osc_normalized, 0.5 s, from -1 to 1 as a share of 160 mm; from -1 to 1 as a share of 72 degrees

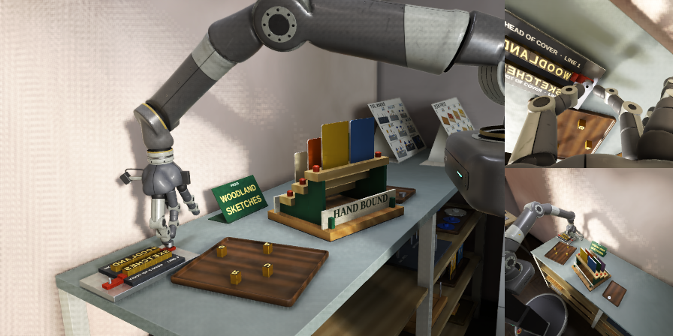R 763 -124 939, 0 -3 -100, 8 -100 3, 13, tips 0 -19 176, 30 125 156, 0 17 178, -30 123 158. Base. Camera 293 763 1297, 27 -94 -21, -96 -26 -5

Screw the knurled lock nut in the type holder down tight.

[0.016, 0.008, 0.001, -0.003, 0.000, 0.822, 0.82, 0.000, 0.000, 0.000, 0.000, 0.000, 0.000, 0.000, 0.000, 0.000, 0.000, 0.000, 0.000, 0.000, 0.000, 0.000]
